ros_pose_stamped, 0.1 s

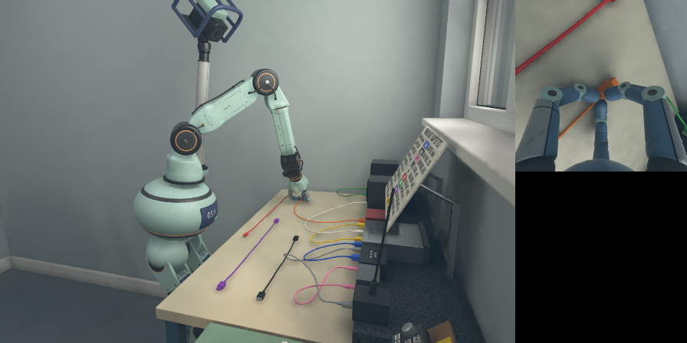R 365 366 7, 9 57 -82, 92 27 29, 8, tips 0 -11 132, 13 7 132, -9 5 132. Base. Camera 692 -1206 487, -32 92 -21, 95 32 -3
pose: {position: {x: 0.3653, y: 0.3664, z: 0.0066}, orientation: {x: -0.537, y: -0.787, z: -0.275, w: 0.129}}
gripper: {position: 0.0083}
thumb: {thumb_x: 0.0000, thumb_y: -0.0112, thumb_z: 0.1316}
index: {index_x: 0.0130, index_y: 0.0066, index_z: 0.1323}
middle: {middle_x: -0.0092, middle_y: 0.0054, middle_z: 0.1319}
base: {forward: 0.0000, left: 0.0000, turn_left: 0.000}

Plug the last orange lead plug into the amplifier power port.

pose: {position: {x: 0.3651, y: 0.3663, z: 0.0039}, orientation: {x: -0.538, y: -0.787, z: -0.273, w: 0.128}}
gripper: {position: 0.0000}
thumb: {thumb_x: 0.0000, thumb_y: -0.0087, thumb_z: 0.1303}
index: {index_x: 0.0061, index_y: 0.0030, index_z: 0.1292}
middle: {middle_x: -0.0059, middle_y: 0.0030, middle_z: 0.1289}
base: {forward: -0.0001, left: 0.0000, turn_left: 0.000}
